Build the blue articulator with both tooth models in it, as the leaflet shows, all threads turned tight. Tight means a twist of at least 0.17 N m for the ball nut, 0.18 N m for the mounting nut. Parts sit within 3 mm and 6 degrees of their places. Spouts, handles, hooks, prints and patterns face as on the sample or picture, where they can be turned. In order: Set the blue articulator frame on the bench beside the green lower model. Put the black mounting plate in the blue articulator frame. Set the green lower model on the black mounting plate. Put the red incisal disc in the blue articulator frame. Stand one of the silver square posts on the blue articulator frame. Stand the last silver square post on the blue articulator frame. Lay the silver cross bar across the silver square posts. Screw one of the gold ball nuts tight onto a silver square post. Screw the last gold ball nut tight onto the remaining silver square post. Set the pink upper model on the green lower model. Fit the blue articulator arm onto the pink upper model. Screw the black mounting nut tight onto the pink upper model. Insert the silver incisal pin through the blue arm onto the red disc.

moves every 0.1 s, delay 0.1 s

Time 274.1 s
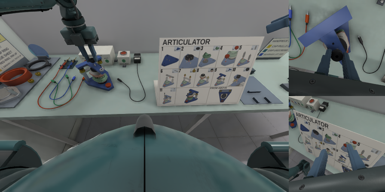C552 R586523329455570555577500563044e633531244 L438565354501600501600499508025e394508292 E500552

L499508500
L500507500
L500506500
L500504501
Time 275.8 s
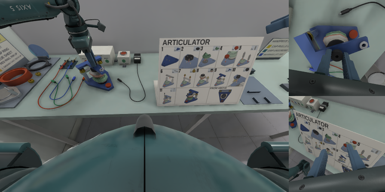C552 R586523329455570555577500563044e633531244 L438569354501600501506501400025e392514293 E500552

L500501500500553500500e500502501
L500501500500553500500
L500501500500553500500
L500501500499553500500
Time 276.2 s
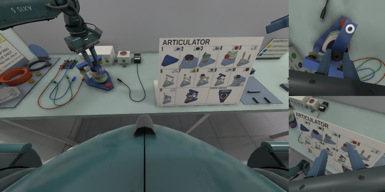C552 R586523329455570555577500563044e633531244 L438569354501600501433501426025e392516294 E500552

L500501500499553501500
L500500500500554500500
L500500500500553500500e499502500
L500500500500549501500
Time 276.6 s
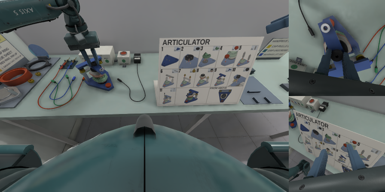C552 R586523329455570555577500563044e633531244 L438569354501600501400501496025e392518294 E500552

L500500500500531501500
L500500500500512500507
hold
hold
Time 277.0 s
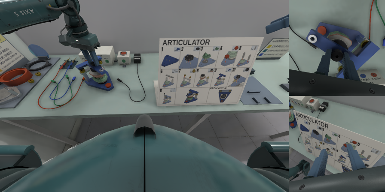C552 R586524329455570555577500563044e633531244 L438569354501600501405500533032e391519294 E500552

hold
L500500500500496500500
L500500500500477500500
L500500500500456500500
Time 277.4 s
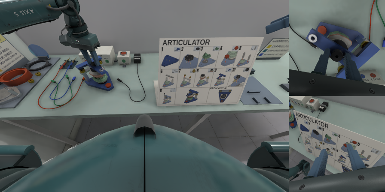C552 R586524329455570555577500563044e633531244 L438569354501600501402500518032e392519294 E500552

L500499500500446500500e502493499
L500499500500444500500
L500500500500443500500
L500501500500443499500
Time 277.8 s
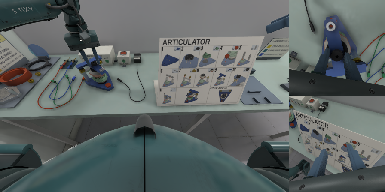C552 R586523329455570555577500563044e633531244 L438569354500600500420500441032e392516294 E500552

L500500500501444500500e501494499
L500499500501444500500
L500500500500444500500
L499500500500444499500e501494499
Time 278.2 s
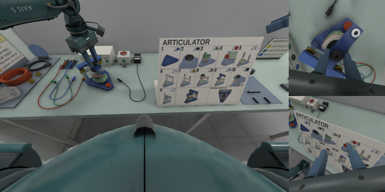C552 R586523329455570555577500563044e633531244 L438569354500600501491501400032e392515294 E500552

L500500500500444500500
L500500500500444500500
L500500500500443500500
L500500500501444500500e502492498
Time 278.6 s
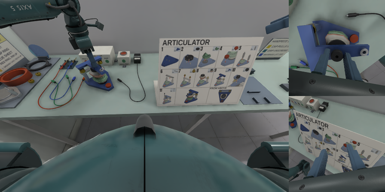C552 R586524329455570555577500563044e633531244 L438569354501600501560500420032e393513293 E500552

L500500500501444500500
L500500500500444500500
L500500500500444499500
L500500500500445500500e503492498
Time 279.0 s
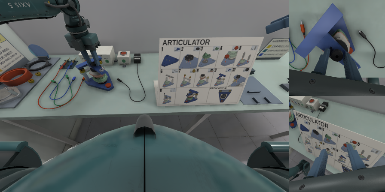C552 R586524329455570555577500563044e633531244 L438569354501600501600499501032e394510292 E500552

L500500500500444500500
L500500500500444500500
L500500500500444500500
L500500500500443500500e504490498
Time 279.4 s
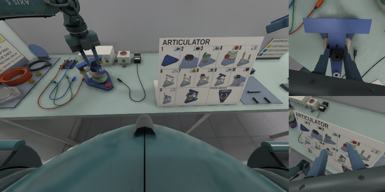C552 R586523329455570555577500563044e633531244 L438569354501600501574499567032e395507292 E500552

L500500500500443500500
L500500500500444500500e501498499
L500500500500444500500
L500500500500448500500
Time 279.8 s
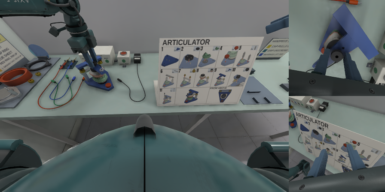C552 R586523329455570555577500563044e633531244 L438569354501600501489499599032e396504292 E500552

L500499500500467500500
L500500500500488500500
L500501500500498500500
hold
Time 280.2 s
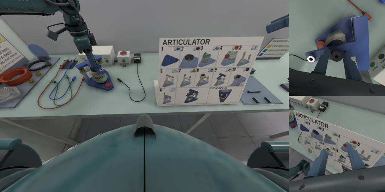C552 R586523329455570555577500563044e633531244 L438569354501600501460500592032e397503291 E500552

L500500500
L500500500500501500491
hold
L500500500500500500500
hold
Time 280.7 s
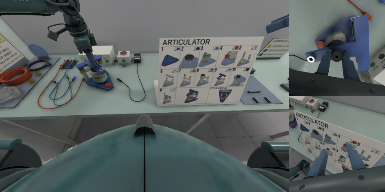C552 R586523329455570555577500563044e633531244 L438569354501600501461500592025e397503291 E500552

hold
hold
L500500500500523500500
L500500500500546500500
L500500500500555500500
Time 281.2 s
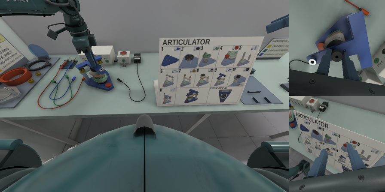C552 R586523329455570555577500563044e633531244 L438569354501600501492499600025e396505292 E500552

L500500500500556500500
L500500500500556500500
L500500500500556500500
L500500500500557500500e498504501
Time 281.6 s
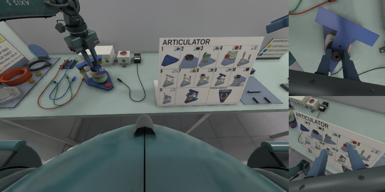C552 R586523329455570555577500563044e633531244 L438569354501600501569499573025e394509292 E500552

L500499500500556500500
L500499500500555500500
L500499500500555500500
L500499500500555501500
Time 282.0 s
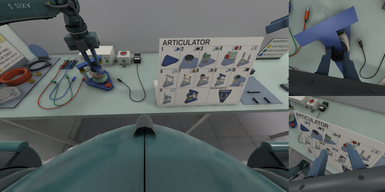C552 R586524329455570555577500563044e633531244 L438569354501600501600499498025e393512293 E500552

L500499500500554501500e500503501
L500499500500540500500
L500499500500527500500
L500499500500520500500
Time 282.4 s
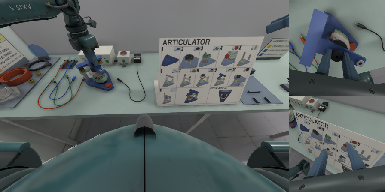C552 R586523329455570555577500563044e633531244 L438569354501600501581500441025e393513293 E500552

L500499500500519500500
L500499500500519500500
L500499500500518500500
L500499500500518500500
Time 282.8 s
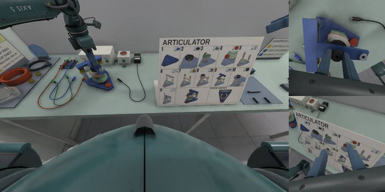C552 R586523329455570555577500563044e633531244 L438569354501600501561500421025e392514293 E500552

L500499500500518500500
L500499500500518500500
L500499500500519500500
L500499500500519500500
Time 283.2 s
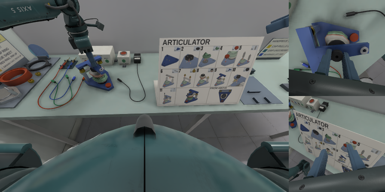C552 R586523329455570555577500563044e633531244 L438569354501600501537500407025e392515293 E500552

L501499500500521501500e501498500
L501499500500533501500
L501499500500544500500
L500499500500539500500
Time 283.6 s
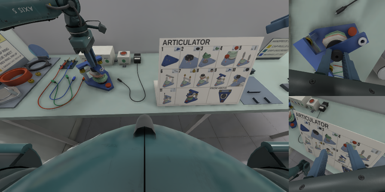C552 R586523329455570555577500563044e633531244 L438569354500600501499501400025e392515294 E500552

L499499500500527500500
L500499500500520500500
L500499500500518500500
L500499500500518500500
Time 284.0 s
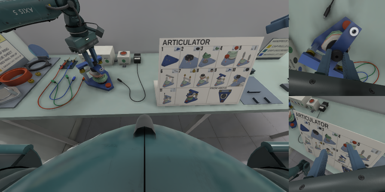C552 R586523329455570555577500563044e633531244 L438569354501600501457501410025e392517294 E500552

L500499500500521500500e501498500
L500499500500534500500
L500499500500548500500
L500499500500554500500
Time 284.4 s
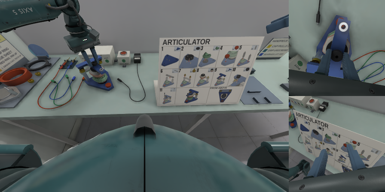C552 R586523329455570555577500563044e633531244 L438569354501600501419501442025e392518294 E500552

L500499500500556501500
L500499500500556501500e500502501
L500499500500551500500
L500499500500532500500
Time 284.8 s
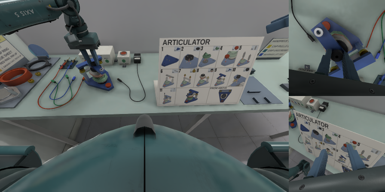C552 R586523329455570555577500563044e633531244 L438569354501600501402501518025e391520294 E500552

L500500500500512501508
hold
hold
hold
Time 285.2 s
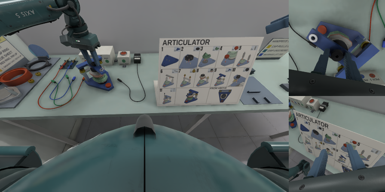C552 R586524329455570555577500563044e633531244 L438569354500600501404500529033e391520295 E500552

L500500500500496500500
L500500500500477499500
L500500500500456499500e501494499
L500500500500446500500
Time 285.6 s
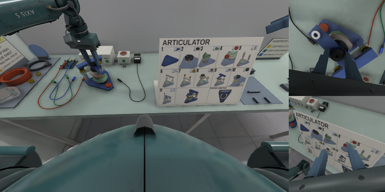C552 R586524329455570555577500563044e633531244 L438569354501600501400501495033e391519294 E500552

L501499500500445500500
L500500500500444500500
L500500500500444500500
L500500500500444500500e500495498
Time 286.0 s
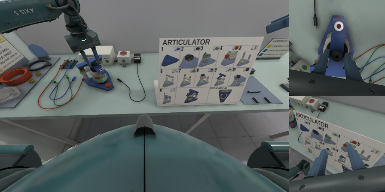C552 R586523329455570555577500563044e633531244 L438569354500600501436501423033e392518294 E500552

L500500500500443500500
L500500500501445499500
L500500500501446499500e500494498
L500500500500459500500
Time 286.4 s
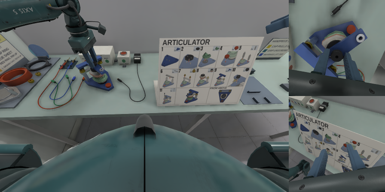C552 R586523329455570555577500563044e633531244 L438569354501600501514501401033e392515294 E500552

L500500500500474500500
L500500500500481500500
L499500500500481500500
L500500500500482500500
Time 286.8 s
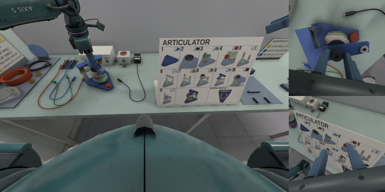C552 R586524329455570555577500563044e633531244 L438569354501600501547501412033e392515294 E500552

L500500500500482500500
L500500500500481500500
L500500500500481500500
L500500500500482500500
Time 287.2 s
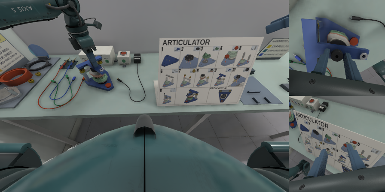C552 R586524329455570555577500563044e633531244 L438569354501600501569500428033e393514294 E500552

L500500500500482500500
L500500500500482500500e501496499
L500500500500479500500
L500500500500466500500
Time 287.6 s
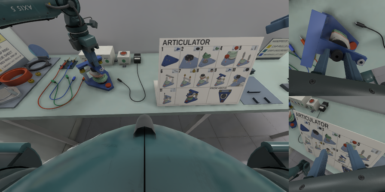C552 R586523329455570555577500563044e633531244 L438569354500600501587500451033e393513293 E500552

L500500500500452500500
L500500500500445500500e502492498
L500500500501444500500
L500500500501444500500
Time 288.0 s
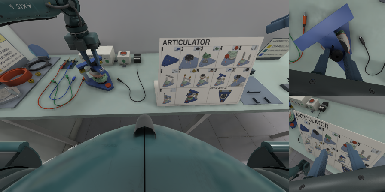C552 R586523329455570555577500563044e633531244 L438569354501600501597499525033e394510293 E500552

L500500499500444500500
L500500500500443500500
L500500500500444500500e504491498
L500500500500444500500
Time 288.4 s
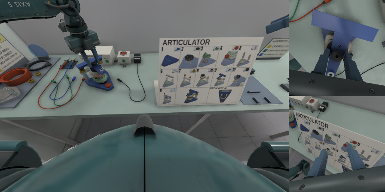C552 R586523329455570555577500563044e633531244 L438569354500600501546499589033e395508292 E500552

L500499500500444500500
L500500500500444499500
L500500500500447500500
L500500500500467500500
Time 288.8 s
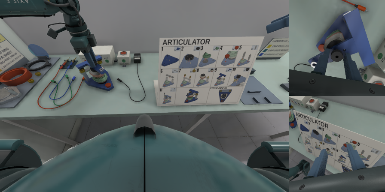C552 R586523329455570555577500563044e633531244 L438569354501600501466500594033e396505292 E500552

L500500500500489500500
hold
L500500500500500500500
L500500500500500500490
hold
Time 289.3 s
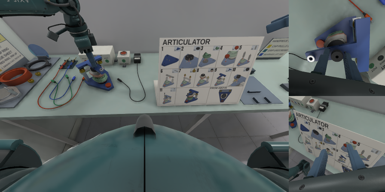C552 R586523329455570555577500563044e633531244 L438569354501600501457500590033e396504292 E500552

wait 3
L500500500500500500497
hold
hold
L500500500500523500500e499500500
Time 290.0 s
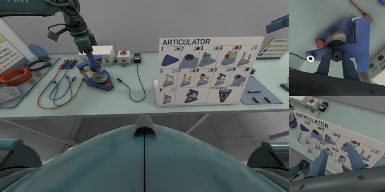C552 R586523329455570555577500563044e633531244 L438569354501600501457500590025e396504292 E500552

L500500500500547500500
L500500500500556500500
L500500500500556500500
L500500500500556500500
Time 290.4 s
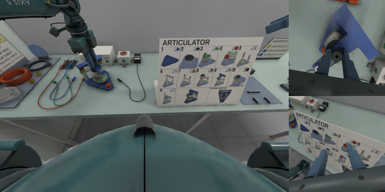C552 R586524329455570555577500563044e633531244 L438569354501600501531499595025e395508292 E500552

L500500500500556500500e498505501
L500500500500556500500
L500500500500556500500
L500500500500557500500
